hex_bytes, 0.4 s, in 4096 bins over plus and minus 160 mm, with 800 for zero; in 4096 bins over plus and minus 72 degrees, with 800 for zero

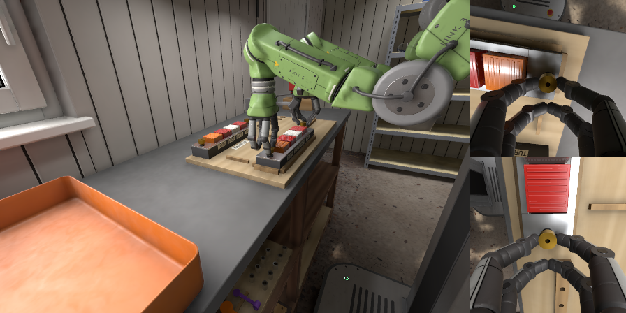R 257 222 807, 0 100 0, -84 0 54, 18, tips 18 -17 147, 18 17 146, -18 6 142, -18 -5 142. L 68 222 559, 0 100 0, -45 0 -90, 18, tips 19 17 147, 18 -17 146, -18 -6 142, -18 6 142. Base. Camera 1152, -2 40 92, 100 6 0

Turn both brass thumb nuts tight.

7FC7D67F7801800915F9A8008008008008008008008008008008008008017DB8007FD804918F867F78338178007CA8208007C482180084882A800800800
